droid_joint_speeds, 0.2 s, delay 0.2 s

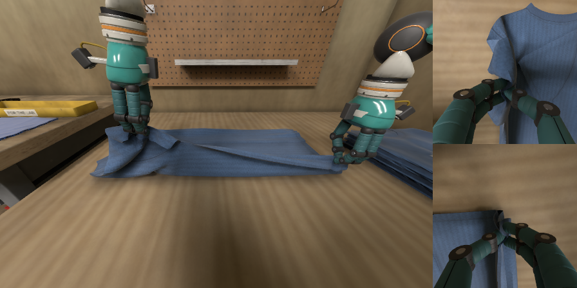R joints 67 65 -65 91 83 -80 -141, 489 -307 60, 1 1 -100, -100 -1 -1, 0, tips 0 -8 145, 12 5 146, -12 4 146. L joints 88 50 -75 98 -96 92 66, 479 158 145, 6 14 -99, 100 0 6, 0, tips 0 7 145, 12 -5 146, -12 -6 146. Torso joints 484. Base. Head 0 30. Camera 199 0 265, 87 0 -50, 0 -100 0

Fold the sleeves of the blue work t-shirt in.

[0.04, -0.09, -0.02, -0.15, -0.03, -0.03, -0.05, 1.00, 0.000, 0.000, 0.000, 0.000, 0.000, 0.000, 0.000, 0.000, 0.000, 0.01, -0.15, -0.02, -0.45, -0.03, -0.09, -0.67, 1.00, 0.000, 0.000, 0.000, 0.000, 0.000, 0.000, 0.000, 0.000, 0.000, 0.000, 0.000, 0.000, 0.00, 0.00, 0.00]
